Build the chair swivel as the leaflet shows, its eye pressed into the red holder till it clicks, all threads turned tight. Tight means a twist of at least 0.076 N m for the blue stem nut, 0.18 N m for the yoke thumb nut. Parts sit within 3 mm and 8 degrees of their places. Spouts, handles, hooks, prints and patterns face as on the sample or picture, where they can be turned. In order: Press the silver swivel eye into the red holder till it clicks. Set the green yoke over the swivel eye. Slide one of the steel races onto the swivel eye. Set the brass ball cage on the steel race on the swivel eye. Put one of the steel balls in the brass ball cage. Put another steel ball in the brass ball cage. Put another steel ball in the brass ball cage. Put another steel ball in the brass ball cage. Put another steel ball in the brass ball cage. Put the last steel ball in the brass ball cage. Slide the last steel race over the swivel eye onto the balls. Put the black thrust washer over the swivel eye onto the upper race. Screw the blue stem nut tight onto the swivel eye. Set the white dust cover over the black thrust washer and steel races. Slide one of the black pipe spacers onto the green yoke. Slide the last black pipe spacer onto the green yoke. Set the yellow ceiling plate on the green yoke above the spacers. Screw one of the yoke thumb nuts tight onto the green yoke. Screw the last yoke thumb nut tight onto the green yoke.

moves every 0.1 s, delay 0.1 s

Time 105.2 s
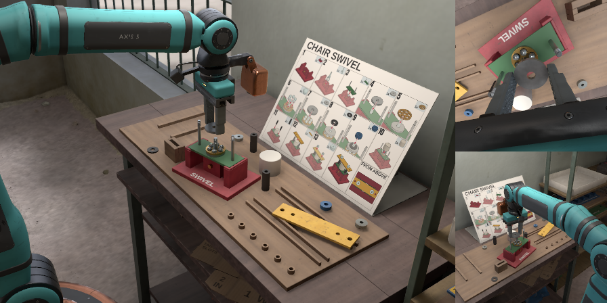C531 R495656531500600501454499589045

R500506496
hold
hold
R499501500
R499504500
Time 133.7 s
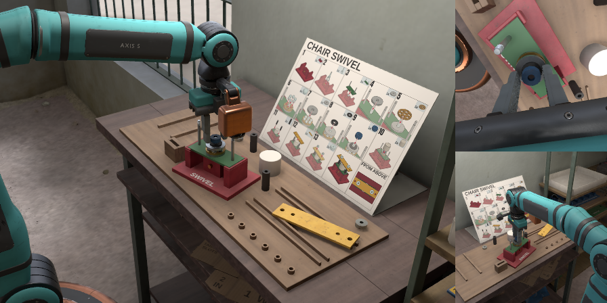C531 R496661529500600500580500560033

R499499499500434499500
R499499500500433499500
R499499500500433500500
R499499500500433500500
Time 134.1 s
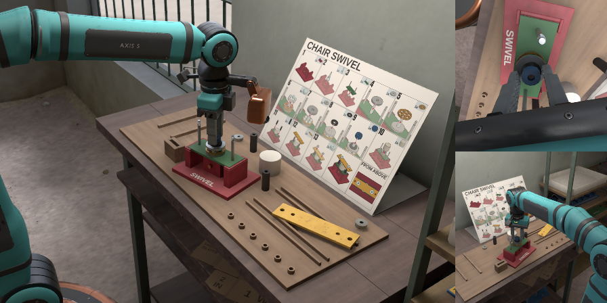C531 R496661529500600500521500598033

R499499499500434500500
R499499499500434500500
R499499499500434499500
R499499500500433500500
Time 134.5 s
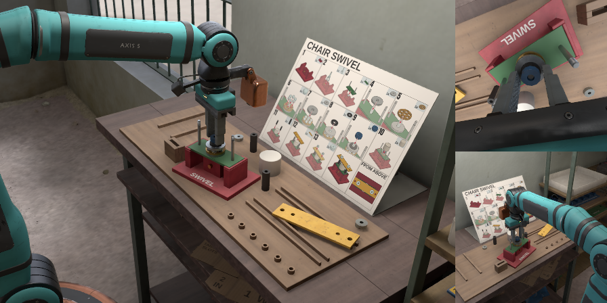C531 R495661529500600500442500582033

R499498500500433500500
R500498500500433500500
R500499499500434500500
R499499499500434500500
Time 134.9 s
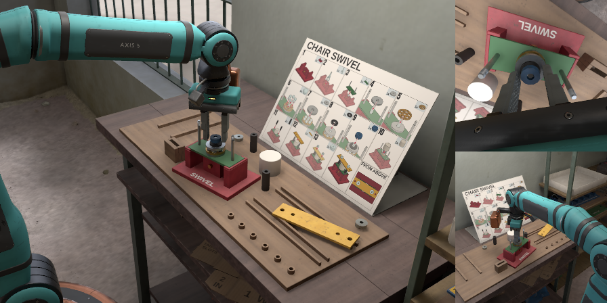C531 R496661529500600500401500513033

R499499499500434500500
R499499500500434500500
R499499500500433500500
R499499500500433500500
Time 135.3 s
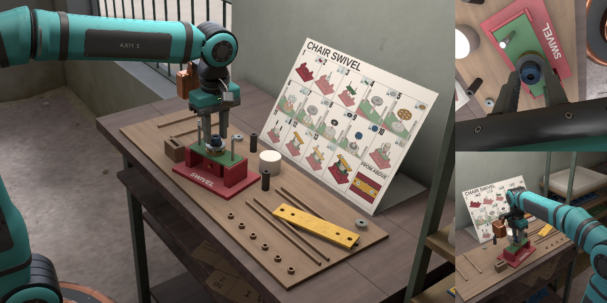C531 R495661529500600500430500429033

R499499500500433500500
R500499499499434500500
R500499499499446500500
R499499500500468500500
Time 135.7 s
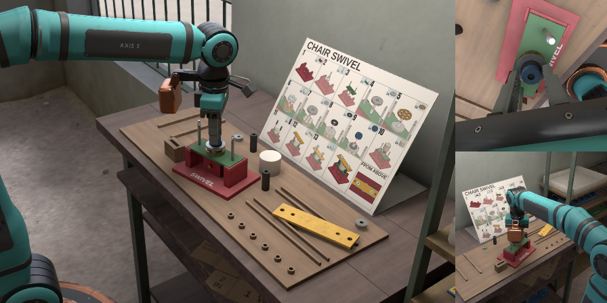C531 R496661529500600500494500400033

R499499500500487500500
hold
R499499499500500500487
hold
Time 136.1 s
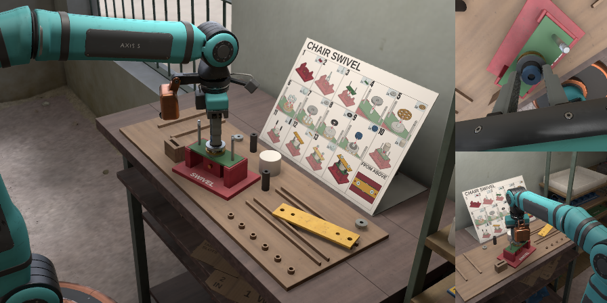C531 R496661529500600500513500401024

hold
hold
R499499500500513500494
R499499500500534500500
R499499500500554500500
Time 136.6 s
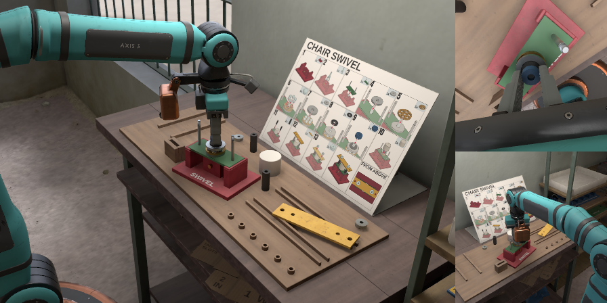C531 R496661529500600500509500400024

R499499500500563500500
R499499500500566500500
R499499500500566500500
R499499500500566500500
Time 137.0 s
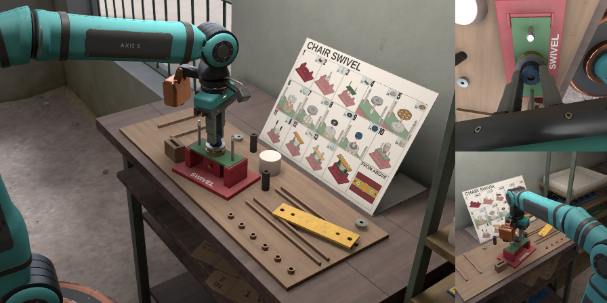C531 R496661529500600500434500425024

R499499500501566500500
R499499500501567500500
R499499500501567500500
R499499500501558500500
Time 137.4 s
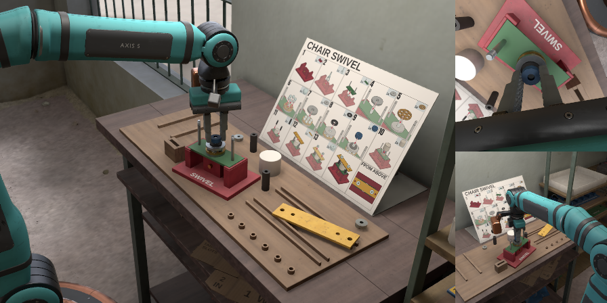C531 R496662529500600500401500487024

R499499500501544500500
R499499500501531500500
R499499500501524500500
R499499500501522500500
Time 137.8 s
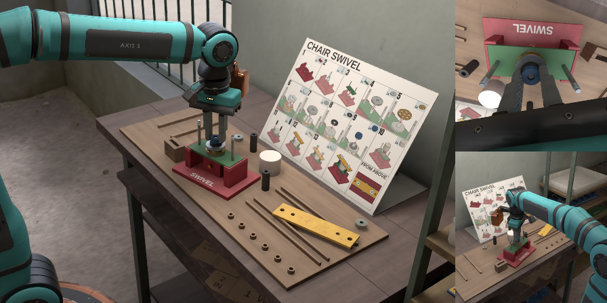C531 R496662529500600500411500546024

R499499500501522500500
R499499500501530500500
R499499500501545500500
R499499500501557500500
